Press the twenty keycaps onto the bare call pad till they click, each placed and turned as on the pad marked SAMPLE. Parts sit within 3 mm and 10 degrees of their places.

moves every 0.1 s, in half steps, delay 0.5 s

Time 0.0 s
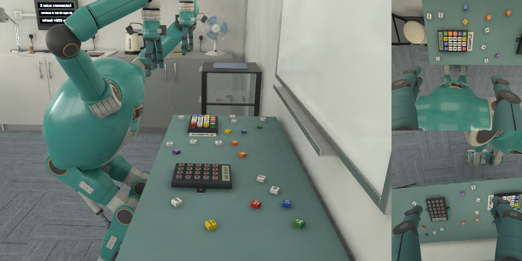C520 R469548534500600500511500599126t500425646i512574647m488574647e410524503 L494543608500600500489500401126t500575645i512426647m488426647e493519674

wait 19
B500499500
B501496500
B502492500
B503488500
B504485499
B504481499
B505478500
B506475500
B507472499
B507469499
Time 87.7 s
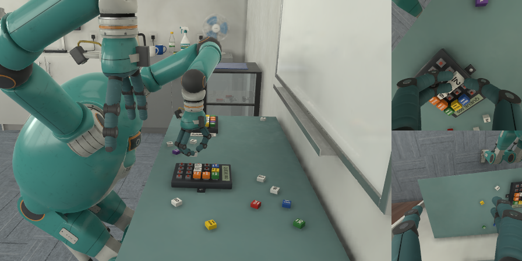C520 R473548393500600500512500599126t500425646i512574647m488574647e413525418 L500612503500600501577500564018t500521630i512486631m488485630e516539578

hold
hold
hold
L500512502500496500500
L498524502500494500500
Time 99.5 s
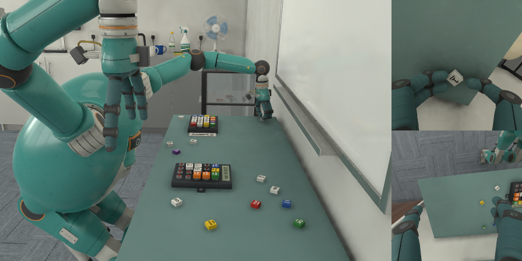C520 R473548393500600500512500599126t500425646i512574647m488574647e413525418 L583625636510600499475503597028t500524629i512478631m488478631e503558645

Lt500496498i500504498m500503498
Lt500491495i500507496m500507496
L500500500t500490495i500507496m500507496
L500490500t500494497i500505497m500505497
L497478497500502500500t500495497i500504497m500504497
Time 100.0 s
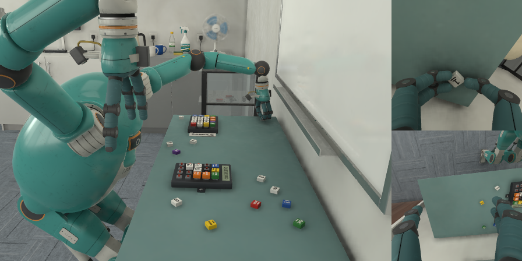C520 R473548393500600500512500599126t500425646i512574647m488574647e412525418 L583625635510599499475503597019t500521630i512485631m488485631e503559645

L490454482501506506500t500496498m500504498
L478436464501510512500
L461442435501516512500i500503498m500503498
L446462411501522512500i500504498m500504498e489470498
L437482399502526508500
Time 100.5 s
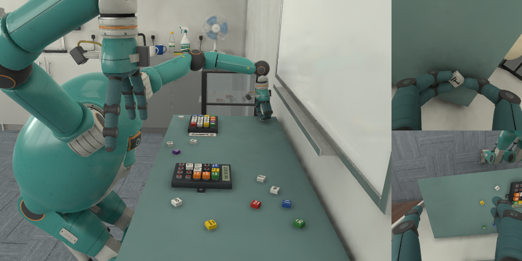C520 R473548393500600500512500599126t500425646i512574647m488574647e413525418 L583624636510600499475503597018t500520629i512485631m488485631e503558645

L432494394501526504500
L432500392500524502500
L433500392498524500500
L433502392498526500500e505484487
L431502390500526502500e511480477
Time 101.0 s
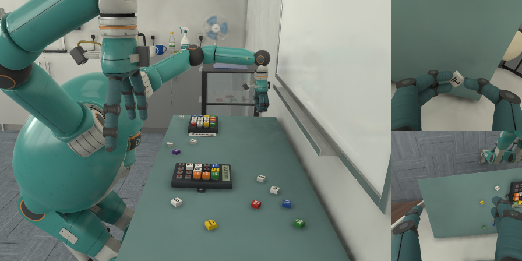C520 R473548393500600500512500599126t500425646i512574647m488574647e412525418 L573611619501600500489500599018t500520629i512485631m488485631e500551644

L431500390500526502500e520484469
L432500392498526500500e524486462
L431500390498526500500e527480453
L433500392498526500500e530480442
L433498392498526500500e533482434
